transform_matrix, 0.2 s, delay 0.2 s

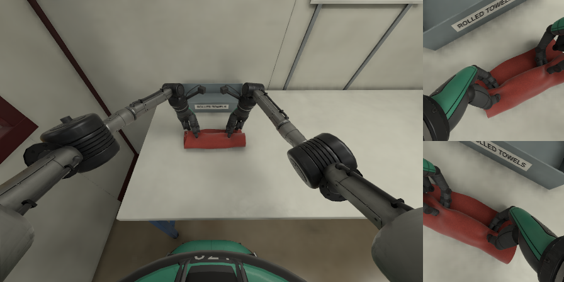R 576 -82 830, -59 28 -76, 79 2 -61, 12, tips 16 35 124, 23 61 125, 6 62 124, -10 41 59, -22 41 53. L 575 68 830, -59 -28 -75, -79 2 61, 14, tips 16 -33 124, 23 -61 125, 6 -62 125, -10 -41 60, -21 -40 53. Base. Head 0 46. Camera 114 0 1340, 64 0 -77, 0 -100 0
right matrix: 0.153 0.791 -0.593 0.576 0.961 0.020 0.276 -0.082 0.230 -0.612 -0.757 0.830; gripper: 0.012; thumb: 0.016 0.035 0.124; index: 0.023 0.061 0.125; middle: 0.006 0.062 0.124; ring: -0.010 0.041 0.059; little: -0.022 0.041 0.053
left matrix: 0.153 -0.789 -0.595 0.575 -0.960 0.024 -0.278 0.068 0.234 0.613 -0.754 0.830; gripper: 0.014; thumb: 0.016 -0.033 0.124; index: 0.023 -0.061 0.125; middle: 0.006 -0.062 0.125; ring: -0.010 -0.041 0.060; little: -0.021 -0.040 0.053
base: 0.000 0.000 0.000
head: -0.001 0.799

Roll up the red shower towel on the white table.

right matrix: 0.137 0.822 -0.553 0.577 0.962 0.024 0.273 -0.082 0.238 -0.569 -0.787 0.839; gripper: 0.039; thumb: 0.015 0.020 0.124; index: 0.024 0.073 0.125; middle: 0.006 0.074 0.125; ring: -0.010 0.040 0.065; little: -0.021 0.039 0.059
left matrix: 0.130 -0.825 -0.551 0.577 -0.961 0.031 -0.273 0.068 0.242 0.565 -0.789 0.838; gripper: 0.042; thumb: 0.015 -0.019 0.124; index: 0.023 -0.073 0.125; middle: 0.006 -0.077 0.125; ring: -0.010 -0.041 0.063; little: -0.021 -0.039 0.059
